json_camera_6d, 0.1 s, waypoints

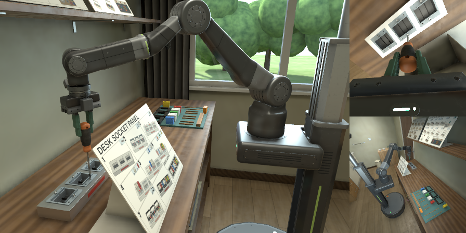R -294 46 848, 0 95 32, 67 -24 71, 31. Base. Camera 541, 0 -95 -32
{"arm": {"position": [-0.294, 0.046, 0.848], "rotation": [-0.745, -0.212, 0.632, 0.667, -0.241, 0.705], "gripper": 0.031}, "base": [0.000, 0.000, 0.000]}

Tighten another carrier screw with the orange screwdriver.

{"arm": {"position": [-0.294, 0.052, 0.850], "rotation": [-0.790, -0.194, 0.581, 0.613, -0.249, 0.750], "gripper": 0.021}, "base": [0.000, 0.000, 0.000]}
